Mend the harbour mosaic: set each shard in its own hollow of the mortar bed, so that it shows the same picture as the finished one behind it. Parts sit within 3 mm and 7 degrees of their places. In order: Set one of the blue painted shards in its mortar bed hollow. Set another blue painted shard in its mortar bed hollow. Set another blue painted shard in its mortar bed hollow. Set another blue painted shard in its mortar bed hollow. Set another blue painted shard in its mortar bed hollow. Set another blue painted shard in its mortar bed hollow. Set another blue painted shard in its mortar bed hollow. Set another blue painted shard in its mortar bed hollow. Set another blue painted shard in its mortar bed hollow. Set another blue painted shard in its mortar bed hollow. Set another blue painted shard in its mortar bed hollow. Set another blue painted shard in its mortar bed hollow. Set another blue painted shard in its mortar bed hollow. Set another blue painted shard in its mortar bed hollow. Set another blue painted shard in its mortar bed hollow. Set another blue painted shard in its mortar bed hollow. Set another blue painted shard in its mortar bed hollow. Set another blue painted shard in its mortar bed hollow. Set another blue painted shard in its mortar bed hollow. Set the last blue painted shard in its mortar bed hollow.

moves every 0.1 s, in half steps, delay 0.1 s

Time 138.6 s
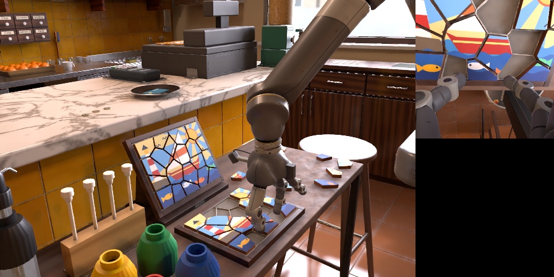C519 R531612438505600507562491578061t500457676i530622660m500541678r470624657e595471435

R513486561498496502500i500503497
R520492580
R524498602498494500500
R527500618500492500500
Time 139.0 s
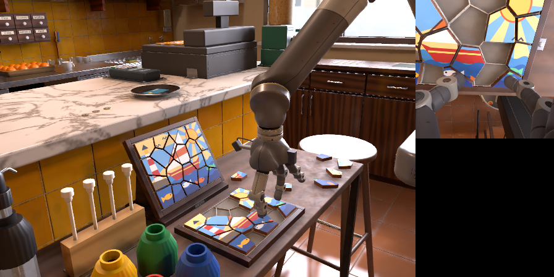C519 R534610452504600506561493579062t500456676i530621660m500542678r470624657e598468440

R531500627500492502500i500503497
R532498629498494502500
R532498631498494500500
R530500631500492500500i500503497
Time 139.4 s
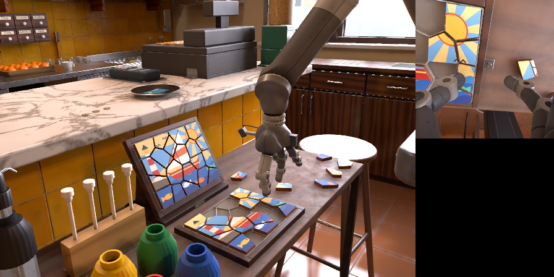C519 R541610480503600505556495583062t500456676i530620661m500542678r470624657e599466453

R532502629500492502500
R532500629498494502500i500503497
R532498633498494500500i500503497
R530500631500492500500i500503497
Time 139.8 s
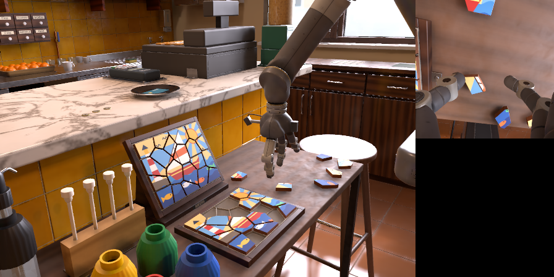C519 R549610512502600503550497586062t500456676i530618663m500542678r470624657e600467471

R530500629500492502500i500503497
R530500629498492502500i500503497
R532502631498492502500
R532506631500494500500i500505496
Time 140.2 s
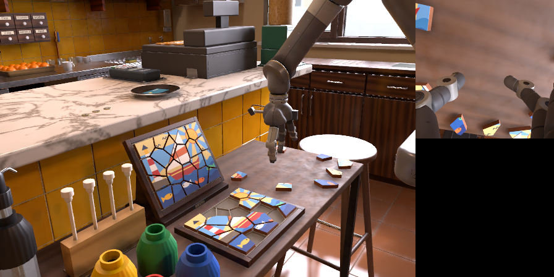C519 R556610541501600501545499589062t500456676i530615665m500542678r470624657e601471487

R531508627500494500500i500506495
R529510623500492502500
R526512608500494502500i500505496
R521512590500496502500i500505496
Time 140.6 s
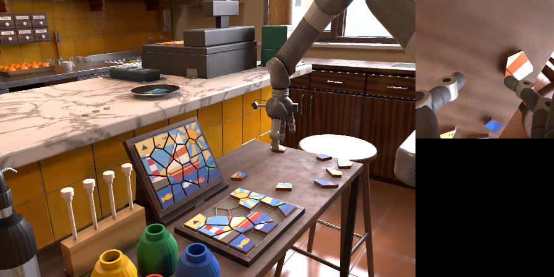C519 R562612565500600500540500591062t500456676i530619662m500542678r470624657e601477499

R515512565502496500500i500505496
R511512545502498500500i500503497
R506508525
R503506508
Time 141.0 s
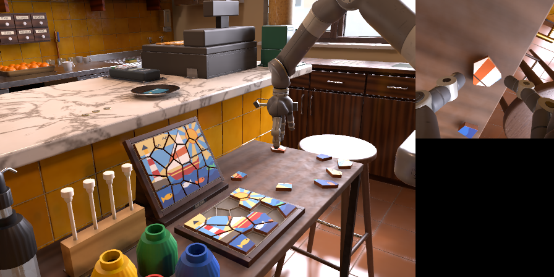C519 R566615578500600500538500592062t500456676i530623658m500542678r470624657e602483509

R500502502i500501499
hold
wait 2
R500504500500498500500
R500510500
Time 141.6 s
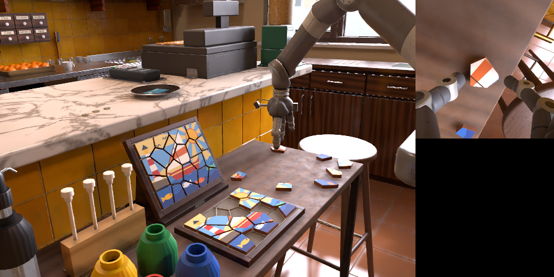C519 R566616578500600500538500592062t500456676i530624657m500542678r470624657e602484510

R500514500
R500518498
R500518498
R500516500t500504500m500496500
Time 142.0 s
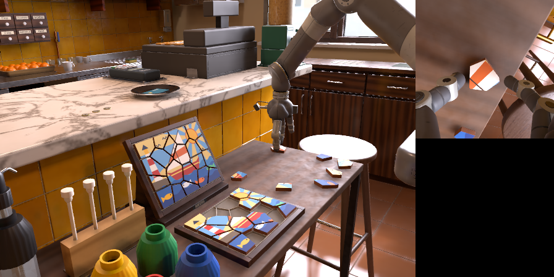C519 R566618578500600500538500593062t500456676i530624657m500542678r470624657e601486511

R500512500t500503500i500499501r500499500
R500508500i500501500m500497500r500500499
R500504500t500502500i500499500m500496500r500500499
Rt500506499i500495504m500492498r500500499
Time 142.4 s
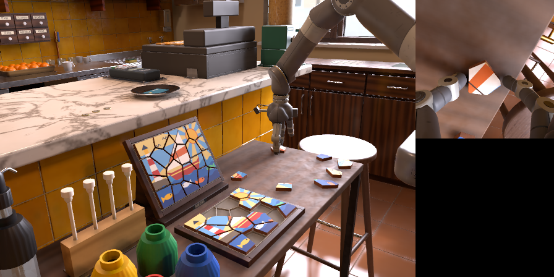C519 R566621578500600500538500593057t500458676i530625657m500539678r470620661e600487512

Ri500491507m500491498r500496503
Rt500507499i500492506m500492499r500494504
Rt500507499i500495504m500494499r500495504
Ri500498501r500497502
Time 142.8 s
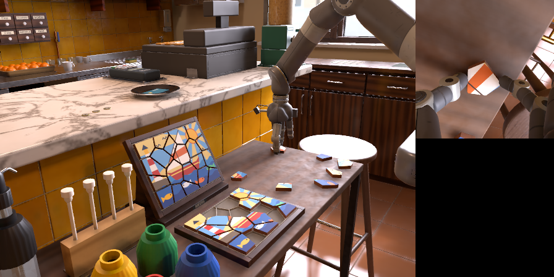C519 R566621578500600500538500593048t500461675i530610669m500533677r470611668e600487512

Ri500499500m500494499
Rr500499500
Ri500495503r500497502
R500496500t500507499i500493504r500495503
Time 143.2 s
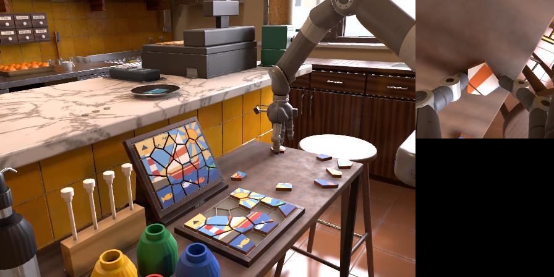C519 R566621578500600500538500593048t500462675i530608670m500533677r470609670e600487512

R500484500i500493504r500494503
R500472498m500493499r500497502
R500464498i500496502r500497502
R497464490500502500500m500492498r500496502
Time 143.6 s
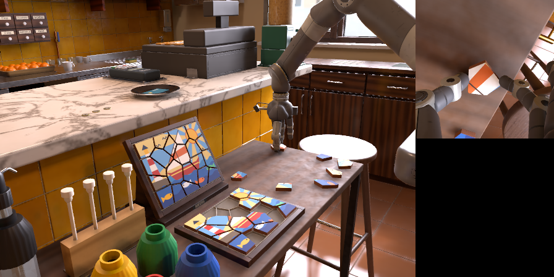C519 R566617578500600500538500593047t500463675i530601674m500534678r470603673e601484510

R490468475500508500500i500497501m500491498r500499500
R480474452500512500500
R471484432500516498500i500497501r500499500
R465492411500522498500i500497501r500497502
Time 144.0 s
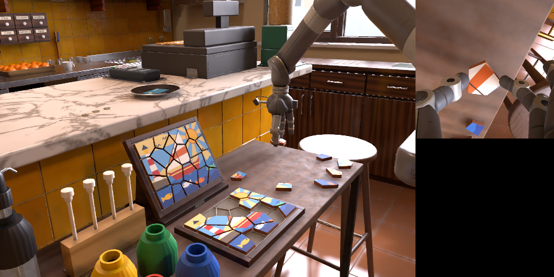C519 R563611570500600500544500590047t500463675i530597675m500534678r470602673e601479502

R456496394502528498500
R453498382502530498500r500497501
R451500376502532498500r500499500e483480429
R449500378502532498500e485484429
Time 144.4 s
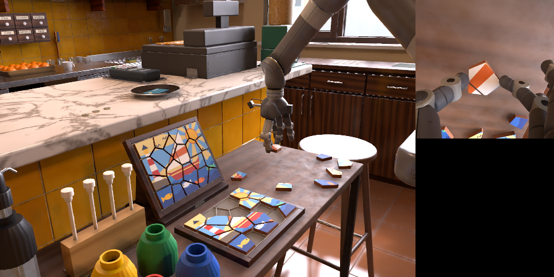C519 R554610550501600502560498580047t500463675i530595676m500534678r470598675e597475490

R449500378500532498500r500498501e482490424
R449500376500532498500
R451500376500532498500
R451500376500532498500
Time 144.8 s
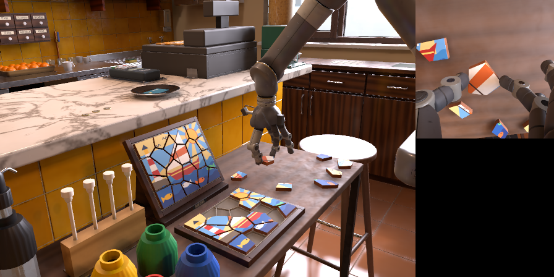C519 R543610523503600503578496563047t500463675i530595676m500534678r470596676e593472473

R449500376500532496500
R449500376500530496500
R449502378500532498500
R451502380500532498500
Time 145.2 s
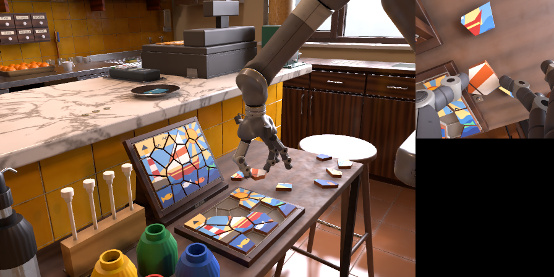C519 R532610496506600503590494542047t500463675i530595676m500534678r470596676e589473457

R451504380500530498500
R454506388500528498500
R461508405500524500500
R469506427500518500500
